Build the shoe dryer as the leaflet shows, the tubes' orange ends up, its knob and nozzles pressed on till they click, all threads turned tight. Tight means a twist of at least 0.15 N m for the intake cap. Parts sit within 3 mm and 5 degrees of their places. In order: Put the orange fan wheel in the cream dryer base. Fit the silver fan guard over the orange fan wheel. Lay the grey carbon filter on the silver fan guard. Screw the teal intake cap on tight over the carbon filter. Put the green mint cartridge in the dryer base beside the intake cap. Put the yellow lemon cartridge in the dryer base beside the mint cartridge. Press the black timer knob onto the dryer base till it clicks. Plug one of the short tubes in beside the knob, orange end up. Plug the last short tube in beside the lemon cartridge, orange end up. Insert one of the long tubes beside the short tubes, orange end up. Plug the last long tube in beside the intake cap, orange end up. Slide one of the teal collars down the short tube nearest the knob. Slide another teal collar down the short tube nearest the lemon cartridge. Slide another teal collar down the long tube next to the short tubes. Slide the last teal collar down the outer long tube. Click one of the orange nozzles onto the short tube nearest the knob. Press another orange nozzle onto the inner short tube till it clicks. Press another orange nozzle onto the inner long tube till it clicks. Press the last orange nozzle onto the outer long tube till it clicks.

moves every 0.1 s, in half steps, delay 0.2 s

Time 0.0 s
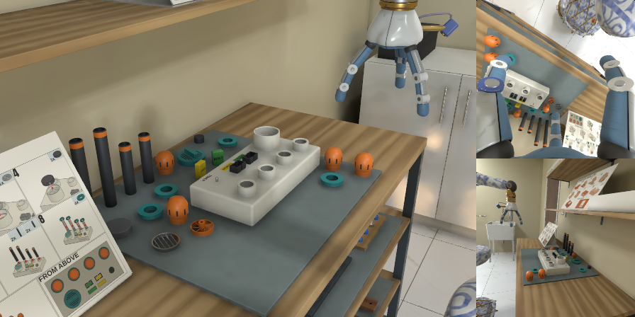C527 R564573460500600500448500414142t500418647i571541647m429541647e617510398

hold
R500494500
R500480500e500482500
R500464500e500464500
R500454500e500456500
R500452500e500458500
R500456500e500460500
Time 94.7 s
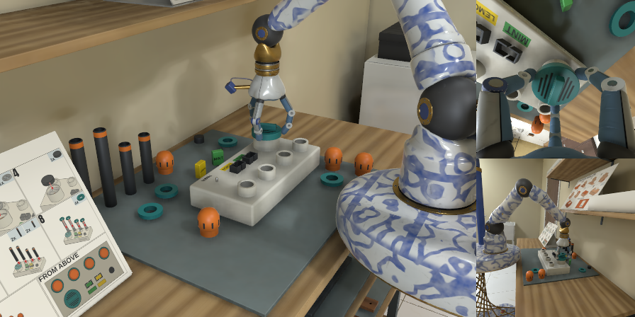C527 R515625544499600499548501588069t500458646i537520646m461521646e575518511

R502504503500536500500
R502504503500528500500
R500500500500494500500
Ri474493493
hold
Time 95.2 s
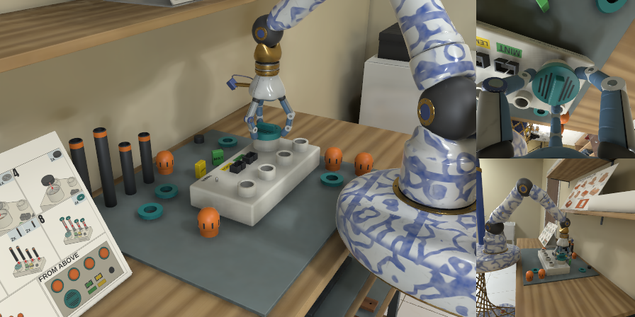C527 R515625544499600499572501569069t500458646i538519646m463522646e573516509

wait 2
R501498502t500513497i482492495m518492496
R501496502t500505499i494497499m506497499
R501492502t500499500i501500500m499500500
R501486502t500499500i501501500m499500500
R500478500t500499500i501501500m499501500
R502474499t500499500i502502500m499501500
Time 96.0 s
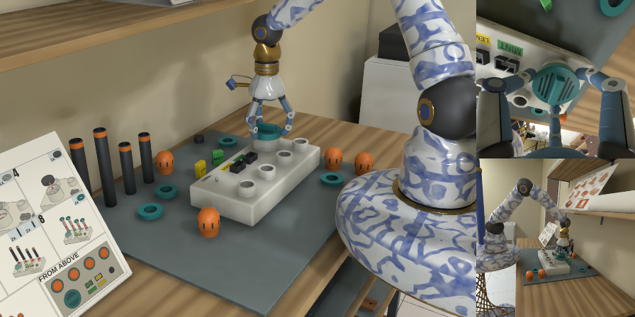C527 R515625544499600499568501574072t500457646i538522647m460521646e573516509

R500482500t500495500i505503500m496503500
R500490500t500489500i509505500m492506500
R500496500t500486500i512507500m489508500
Ri509505500m493505500
Rm496503500
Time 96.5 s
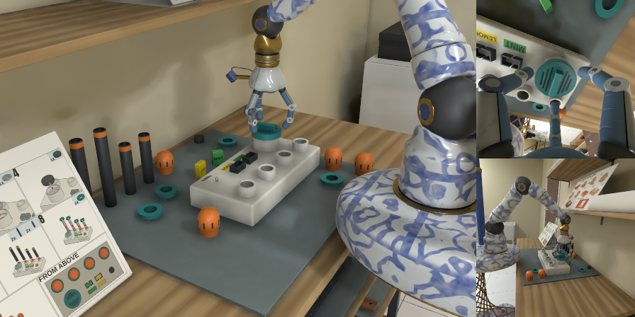C527 R515620544499600499568501574084t500451646i543525647m455524646e574514507

hold
Re506504505
Re522512521
Re537522537
R500500500e544532547
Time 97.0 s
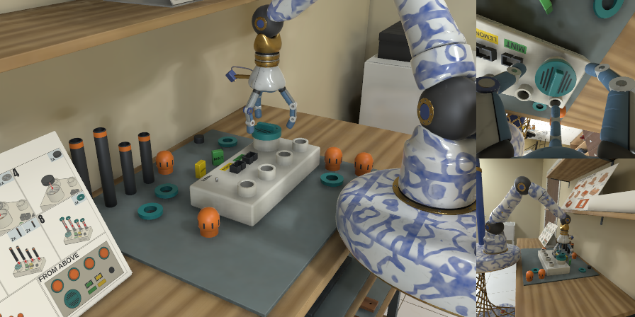C527 R515620544499600499568501574103t500441646i552530647m448530647e575515507

Re545538548
Re545546548
Re544554550
Re542564551
Re539574551
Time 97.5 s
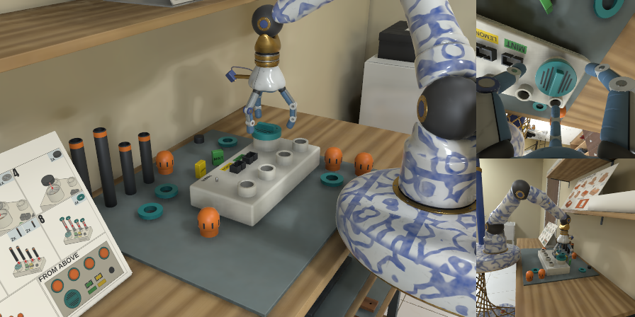C527 R515620544499600499568501574103t500440646i552530647m448530647e586524519

Re535582549
R499500498e526590546
Re516594541
Re510570525
hold
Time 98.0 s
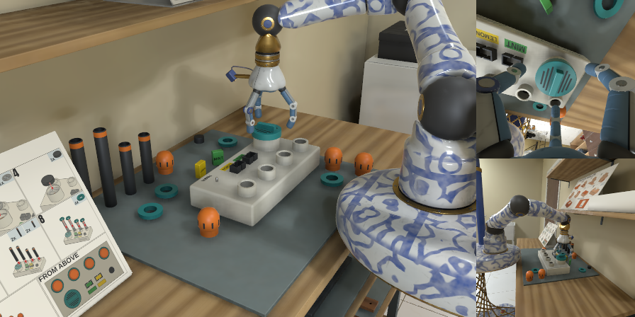C527 R515620544499600499568501574103t500440646i552530647m448530647e596545533

R499500498
hold
R500500500
R504500499
R518500494
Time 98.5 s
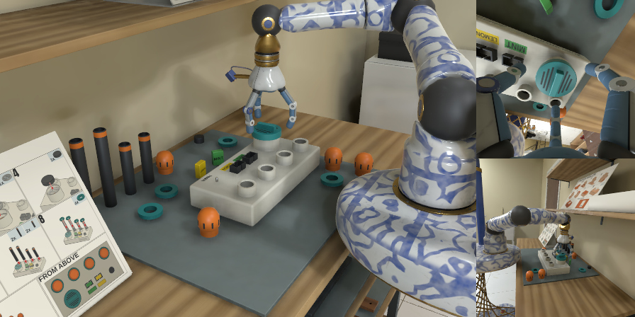C527 R515620544499600499568501574103t500440646i552530647m448530647e597553536

R531500488
R545498483e546498494
R554500481e555500493
R556500481e557496489
R555500480e556492484
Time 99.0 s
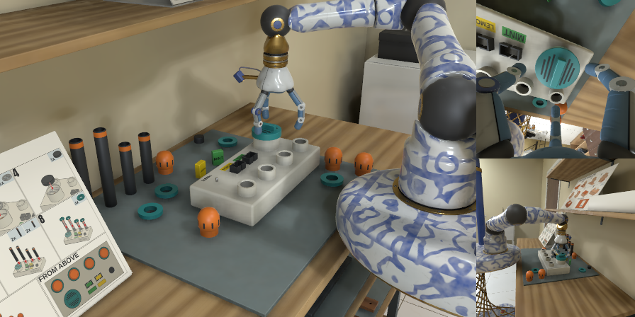C527 R522620542499600500568501574103t500440646i552530647m448530647e604552535

R555500480e555496483
R555500480e552498482
R554498481e551498481
R548500483
R536500487
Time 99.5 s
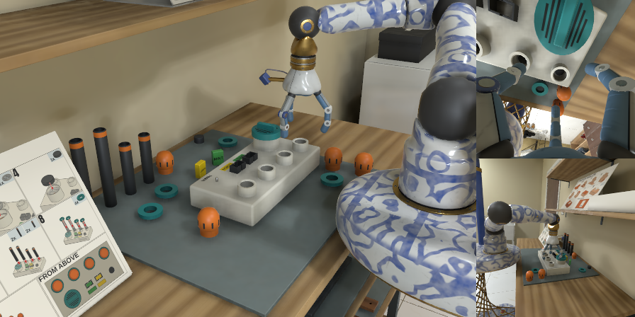C527 R538620537499600500568501574103t500440646i552530647m448530647e620551531

R522500493
R510500497
hold
hold
R496500498t500502500m501500500
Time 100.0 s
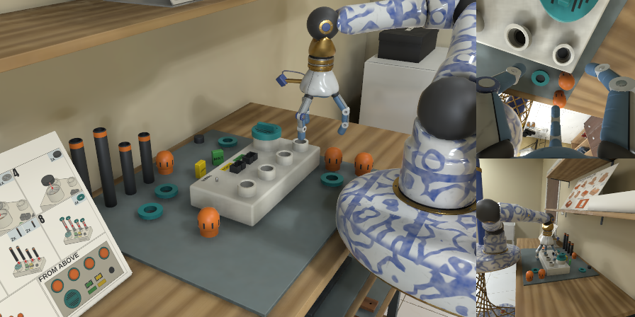C527 R546620534499600500568501574103t500440646i552530647m448530647e628551527

R482500494498492501500t500509500i495497500m505497500
R466500486498482501500t500514500i490494500m510494500
R459502461498470501500t500510500i490494500m510494500e466508519
R460504435497462502500t500505500i490494500m510494500e465512520
R456504430497458502500t500503500i490494500m510494500e455510520
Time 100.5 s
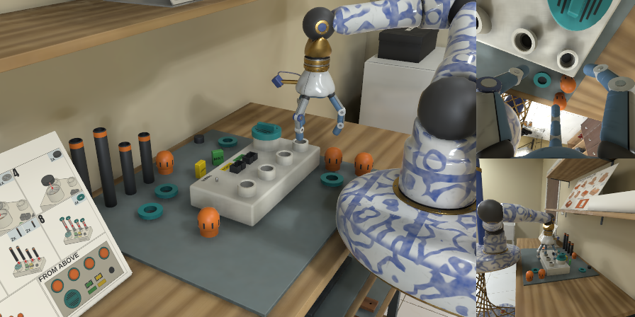C527 R542620532499600499563502578091t500449646i548527647m453527647e624551529

R445504439500456503500t500508500i490494500m510494500e442510523
R423506456501452504500t500511500i489494500m510494500e418516525
R404506474499450506500t500512500i490494500m510494500e402516523
R394506491501452504500t500511500i495497500m505498500e398520519
R391506506502454506500t500505500i496498500m504498500e397522511
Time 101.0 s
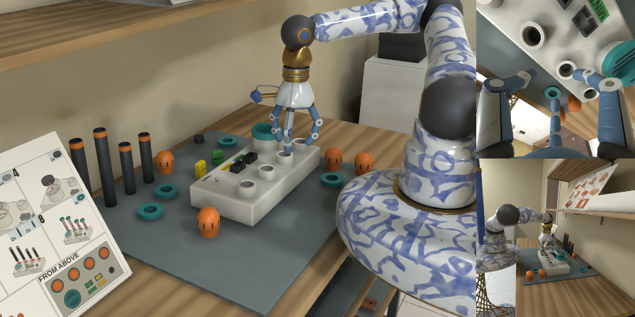C527 R527621516498600497526503597060t500460647i532519647m468519647e608554535

R393508525502458506500t500501500e407524504
R402510543502464506500t500504499i492496498m508495498e419526500
R418514567503474508500t500502500i499499500m501499500e440526498
R435518586503482508500t500506499i493496498m506496498e459528499
R451520599503488508500t500499501i503501501m497501501e470534501
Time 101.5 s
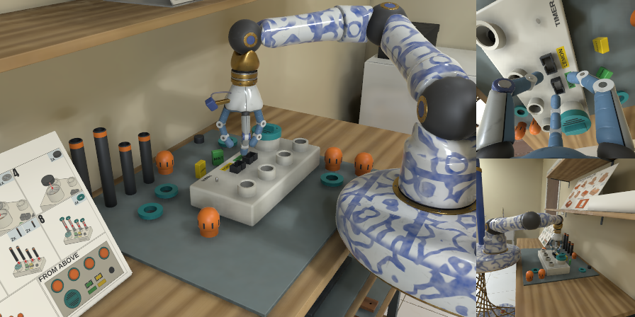C527 R498624519496600496484503599042t500470646i525514646m475514646e581560537

R465528601502494506500
R477536584502494506500
R485540559502494506500t500499500
R493536536502494503500
R498524517502496503500
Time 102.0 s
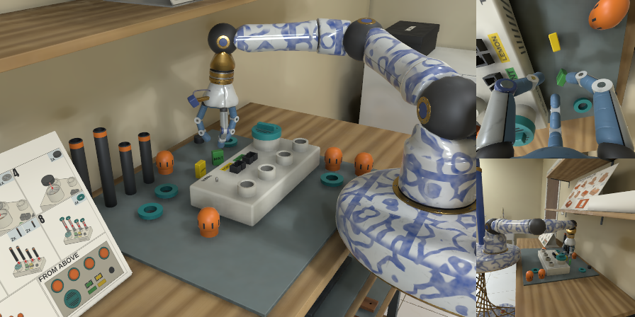C527 R484631543491600496471502596041t500471647i525514647m475514647e571568537

R501512504
hold
hold
hold
hold
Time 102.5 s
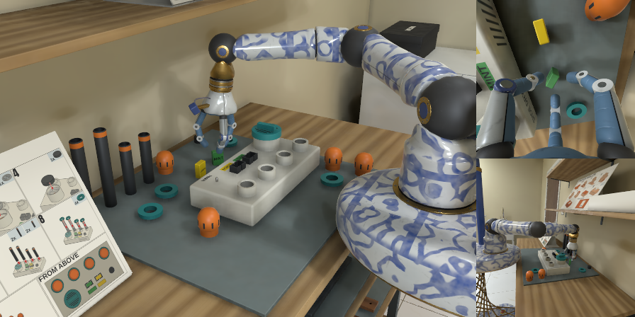C527 R483637547489599496468500595042t500471647i525514647m475514647e571571537

R500512503500494500500
R499522506502490499500
R499524506502492499500e493520501
R500522500
R502516499
R500506500
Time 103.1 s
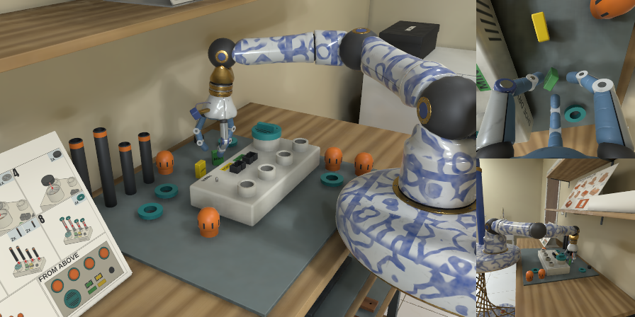C527 R483640549490599496464500593042t500471647i525514647m475514647e570574537

R500502500
hold
hold
hold
Rt500508500i496498501m504498501
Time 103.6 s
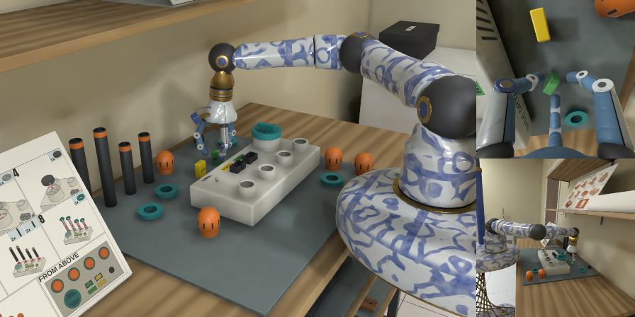C527 R483643548490599496463500593042t500471647i525514647m475514647e570575537

hold
Ri496498501m504498501
Ri496498501m504498501
Ri496498501m504498501
Ri496498501m504498501
Ri495497500m505497500
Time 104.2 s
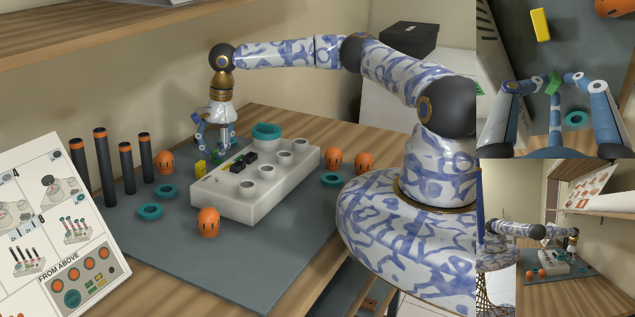C527 R483643548490599496463500593030t500479647i521512648m479512648e570575537

Ri494497499m506497499
Ri493496498m507496498
Ri493496498m507496498
Rt500501500i493496498m507496498
Rt500502499i493496497m506496498
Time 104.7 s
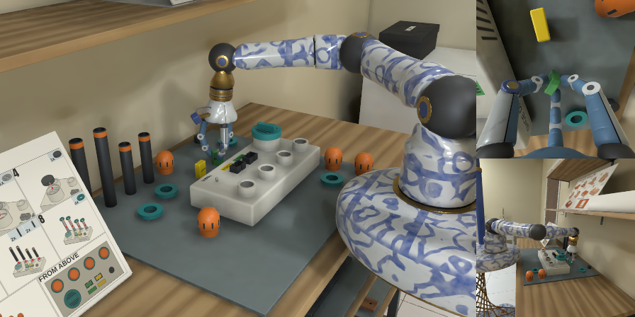C527 R483643548490599496463500593018t500478647i513508648m487508648e570575537

Rt500503499i493495497m506496498
Rt500505498i493494496m506495497
R500496500t500506497i494493496m507494496
R500480500500498500500t500508497i494493496m507493495
R500460500498496501500t500509497i494492496m507493495
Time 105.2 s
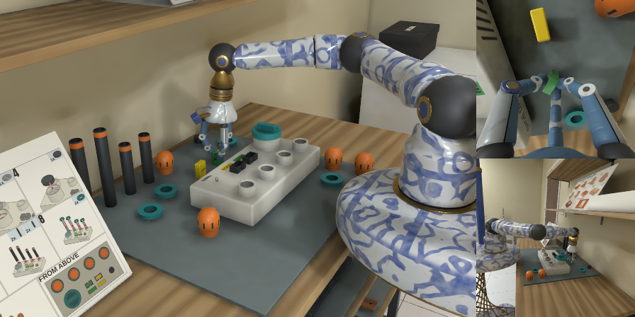C527 R483643548490599496463500593010t500477647i506505646m493505647e570575537

R504446499500486503500
R510444497499476506500e515482503
R519448485495468509500e533494507
R529454469490464513500
R539462449490460513500
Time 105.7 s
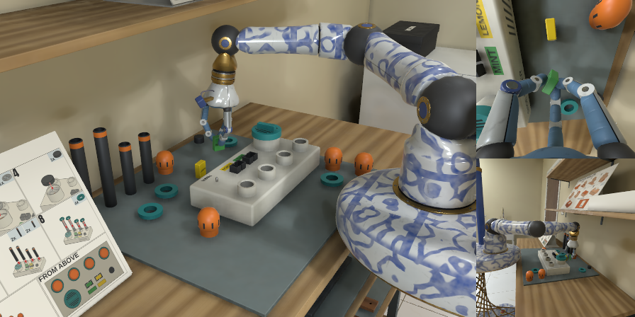C527 R484630547487599494451499587009t500477647i506503646m493504646e572570537

R545468434492460509500e559502507
R550478431500464500500e541494504
R554488435510470490500e527478499
R545494447512476486500e513478497
R533498461509482488500
